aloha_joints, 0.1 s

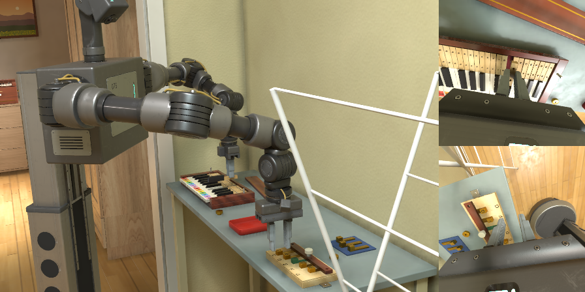R joints 89 17 -111 67 -70 7 18, 616 -204 107, 0 0 -100, -84 -54 0, 30. L joints 89 83 -117 117 -65 -12 154, 322 515 85, 0 0 -100, 53 -85 0, 11. Torso joints 759. Base. Camera 817 -1540 677, -25 94 -22, 97 24 -5
[1.559, 1.441, -2.035, 2.045, -1.140, -0.213, 2.683, 0.10, 1.552, 0.297, -1.933, 1.165, -1.223, 0.128, 0.322, 0.27, 0.759, 0.000, 0.000, 0.000]

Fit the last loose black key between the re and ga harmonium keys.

[1.517, 1.439, -2.050, 2.016, -1.084, -0.230, 2.703, 0.00, 1.552, 0.297, -1.934, 1.164, -1.222, 0.128, 0.322, 0.27, 0.759, 0.000, 0.000, 0.000]
